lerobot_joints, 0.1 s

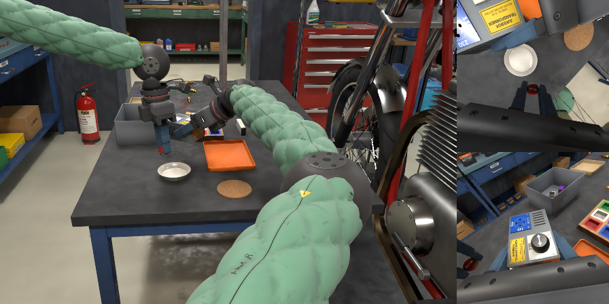R joints 93 -16 -93 49 -38 56 -64, 771 539 109, -32 75 -58, 92 39 0, 70. L joints -23 121 16 114 117 -65 18, 659 476 108, 4 -11 -99, -19 -98 10, 23. Torso joints 497. Camera 217 -294 506, 59 69 -43, 77 -64 2
{"right_j1.pos": 92.8, "right_j2.pos": -15.8, "right_j3.pos": -93.4, "right_j4.pos": 49.1, "right_j5.pos": -37.9, "right_j6.pos": 55.6, "right_j7.pos": -64.4, "right_grip.pos": 64, "left_j1.pos": -22.5, "left_j2.pos": 120.6, "left_j3.pos": 16.0, "left_j4.pos": 114.1, "left_j5.pos": 116.8, "left_j6.pos": -65.4, "left_j7.pos": 18.4, "left_grip.pos": 21, "t1.pos": 496.6}

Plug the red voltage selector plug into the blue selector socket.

{"right_j1.pos": 92.8, "right_j2.pos": -15.7, "right_j3.pos": -93.3, "right_j4.pos": 49.1, "right_j5.pos": -37.9, "right_j6.pos": 55.6, "right_j7.pos": -64.5, "right_grip.pos": 54, "left_j1.pos": -19.7, "left_j2.pos": 116.2, "left_j3.pos": 16.8, "left_j4.pos": 113.0, "left_j5.pos": 115.8, "left_j6.pos": -67.2, "left_j7.pos": 8.0, "left_grip.pos": 0, "t1.pos": 496.8}
